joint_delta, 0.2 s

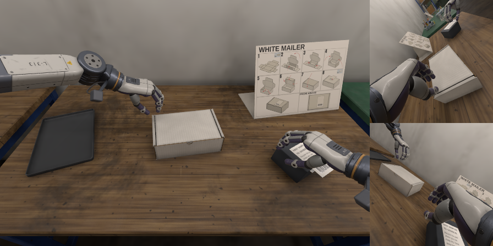R joints 44 103 -72 133 70 6 17, 428 -287 128, 38 39 -84, 76 38 53, 30, tips 15 24 124, 21 69 125, 4 69 125, -12 70 122, -28 72 109. L joints 109 41 -123 86 -23 39 108, 597 113 147, 8 -23 -97, -19 95 -24, 22, tips 15 -28 125, 21 -65 126, 4 -65 125, -13 -66 121, -27 -68 110. Torso joints 614. Base. Head 0 45. Camera 132 0 548, 71 0 -71, 0 -100 0

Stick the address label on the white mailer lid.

R468522505495437546556501t500500500i500500500m500500500r500501500l500501500 L500500500499500501500500t500500500i500499499m500500500r500500500l500499500 T499 B500500500
